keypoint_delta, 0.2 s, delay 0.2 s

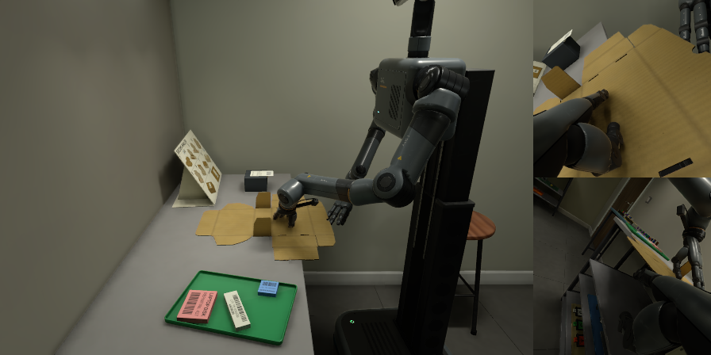R 314 704 1294, -15 97 -21, -55 -26 -79, 67, tips 23 64 110, 33 143 96, 6 154 101, -22 146 95. L 73 648 1129, 1 100 -9, 15 -9 -98, 62, tips 27 -75 97, 34 -148 89, 6 -159 93, -22 -146 95. Base. Camera 1462, -1 35 94, 100 2 0

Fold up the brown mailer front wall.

R480444499501499500506505506t500500500i500499501r500502497 L500514500508492483505503490t499505507i500498498m500506508r501505506 B500500500
